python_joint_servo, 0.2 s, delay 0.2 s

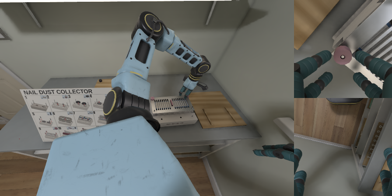R joints 108 22 -87 99 108 -97 -12, 411 -22 275, 0 0 -100, 0 100 0, 112, tips 19 -66 131, 19 66 131, -19 66 131, -19 -66 131. L joints -42 123 16 95 111 -63 48, 455 431 102, -4 7 -100, -86 -51 0, 32, tips 18 24 131, 19 -24 131, -19 -24 131, -19 24 131. Torso joints 700. Base. Head 72 49. Camera 78 76 577, 20 63 -75, 95 -30 0
right.servo_j([1.883, 0.383, -1.517, 1.726, 1.885, -1.691, -0.201])
right.gripper.move(0.112)
right.move_thumb(0.019, -0.066, 0.131)
right.move_index(0.019, 0.066, 0.131)
right.move_middle(-0.019, 0.066, 0.131)
right.move_ring(-0.019, -0.066, 0.131)
left.servo_j([-0.736, 2.155, 0.284, 1.662, 1.938, -1.097, 0.843])
left.gripper.move(0.032)
left.move_thumb(0.018, 0.024, 0.131)
left.move_index(0.019, -0.024, 0.131)
left.move_middle(-0.019, -0.024, 0.131)
left.move_ring(-0.019, 0.024, 0.131)
torso.move(0.700)
base.move(0.000, 0.000, 0.000)
head.move(1.262, 0.851)

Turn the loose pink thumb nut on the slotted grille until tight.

left.servo_j([-0.719, 2.192, 0.237, 1.659, 2.043, -1.089, 1.472])
left.gripper.move(0.024)
left.move_thumb(0.018, 0.020, 0.131)
left.move_index(0.019, -0.020, 0.131)
left.move_middle(-0.019, -0.019, 0.131)
left.move_ring(-0.019, 0.020, 0.131)
